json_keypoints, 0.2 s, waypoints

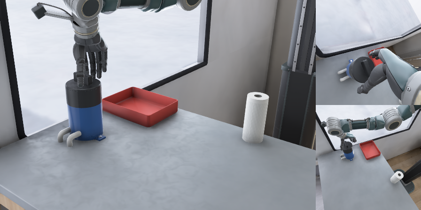R 582 -374 974, 15 10 -98, -78 -60 -18, 96, tips 15 -18 120, 21 110 122, 4 110 123, -12 111 119, -28 106 101. Base. Camera 1200 313 1298, -74 -54 -40, -60 80 2
{"arm": {"points": [564.2, -386.2, 1092.0, 627.0, -339.2, 984.3, 536.6, -408.9, 963.7], "thumb": [15.1, -18.5, 119.5], "index": [20.9, 110.0, 122.1], "middle": [3.9, 109.8, 123.5], "ring": [-12.5, 110.7, 119.4], "little": [-28.0, 105.8, 101.3]}, "base": [0.0, 0.0, 0.000]}

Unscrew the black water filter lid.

{"arm": {"points": [558.5, -382.4, 1073.1, 635.3, -353.7, 968.1, 529.2, -393.5, 943.6], "thumb": [15.1, -14.5, 122.5], "index": [20.9, 104.1, 125.1], "middle": [3.9, 104.8, 125.5], "ring": [-12.5, 105.7, 121.4], "little": [-27.8, 102.3, 103.5]}, "base": [0.0, -0.1, 0.000]}
